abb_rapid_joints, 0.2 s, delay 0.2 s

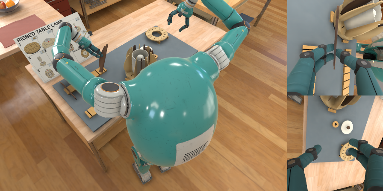R joints 45 80 -5 114 96 -98 11, 428 -334 296, 26 22 -94, 81 48 33, 59, tips 0 -39 146, 12 38 147, -12 37 147. L joints 84 39 -64 44 124 -96 48, 540 121 161, -38 -57 -72, -76 -24 60, 0, tips 0 8 145, 12 -8 147, -12 -8 146. Torso joints 474. Base. Camera -346 323 953, 50 -30 -81, -48 -88 2
T_ROB_R: MoveAbsJ [45.5,80.0,-4.6,113.7,95.9,-98.3,10.9], vmax, fine, tool0;
T_ROB_R: g_MoveTo 59.4;
T_ROB_R: Set_thumb [0.0,-38.8,145.8];
T_ROB_R: Set_index [11.5,37.8,147.0];
T_ROB_R: Set_middle [-11.5,37.5,146.7];
T_ROB_L: MoveAbsJ [84.0,38.9,-64.1,43.5,123.8,-96.0,47.9], vmax, fine, tool0;
T_ROB_L: g_MoveTo 0.0;
T_ROB_L: Set_thumb [0.0,8.0,145.3];
T_ROB_L: Set_index [11.5,-7.9,146.8];
T_ROB_L: Set_middle [-11.5,-8.3,146.2];
Set_torso [473.6];
Set_base [0.0,0.0,0.0];

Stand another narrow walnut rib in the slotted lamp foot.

T_ROB_R: MoveAbsJ [45.4,79.9,-4.8,113.6,95.8,-98.3,10.9], vmax, fine, tool0;
T_ROB_R: g_MoveTo 59.8;
T_ROB_R: Set_thumb [0.0,-39.1,145.8];
T_ROB_R: Set_index [11.5,38.1,147.0];
T_ROB_R: Set_middle [-11.5,37.8,146.7];
T_ROB_L: MoveAbsJ [76.7,34.9,-53.3,47.6,131.5,-94.3,10.4], vmax, fine, tool0;
T_ROB_L: Set_thumb [0.0,-4.7,139.2];
T_ROB_L: Set_index [11.5,2.3,142.3];
T_ROB_L: Set_middle [-11.5,1.2,142.1];
Set_base [0.1,0.0,0.0];
